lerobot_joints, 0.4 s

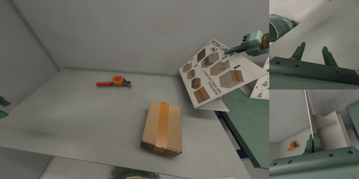R joints 95 68 -67 59 -100 79 -14, 621 -549 357, 69 26 -68, -16 -86 -49, 3. L joints 130 91 -110 107 -131 126 97, 375 501 264, 0 0 -100, 82 57 0, 55. Torso joints 314. Base. Head -3 46. Camera 156 -5 571, 69 -4 -72, -5 -100 0
{"right_j1.pos": 95.5, "right_j2.pos": 68.3, "right_j3.pos": -66.6, "right_j4.pos": 59.4, "right_j5.pos": -99.6, "right_j6.pos": 79.0, "right_j7.pos": -13.5, "right_grip.pos": 2, "left_j1.pos": 129.5, "left_j2.pos": 90.9, "left_j3.pos": -110.0, "left_j4.pos": 107.1, "left_j5.pos": -131.2, "left_j6.pos": 125.7, "left_j7.pos": 97.4, "left_grip.pos": 50, "t1.pos": 313.6, "forward.pos": 0.0, "left.pos": 0.0, "turn_left.pos": 0.0, "pan.pos": -3.1, "tilt.pos": 45.9}

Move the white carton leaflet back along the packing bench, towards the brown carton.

{"right_j1.pos": 100.2, "right_j2.pos": 68.1, "right_j3.pos": -65.8, "right_j4.pos": 66.7, "right_j5.pos": -101.4, "right_j6.pos": 85.2, "right_j7.pos": -12.0, "right_grip.pos": 0, "left_j1.pos": 129.5, "left_j2.pos": 91.0, "left_j3.pos": -110.0, "left_j4.pos": 107.1, "left_j5.pos": -131.1, "left_j6.pos": 125.6, "left_j7.pos": 97.3, "left_grip.pos": 50, "t1.pos": 313.6, "forward.pos": 0.0, "left.pos": -0.1, "turn_left.pos": 0.0, "pan.pos": -3.1, "tilt.pos": 45.8}
